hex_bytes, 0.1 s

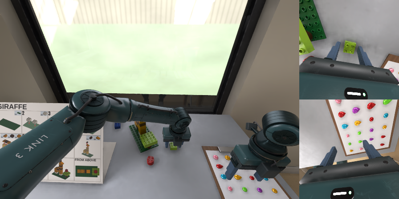R 296 403 203, 1 100 1, 100 -1 -5, 80. L 114 491 388, 0 98 20, 100 -1 2, 52. Base. Camera 1252, 0 52 86, 100 0 0

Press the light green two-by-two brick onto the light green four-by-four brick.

80080080080080080044C7FA80280680081A802E39800800800
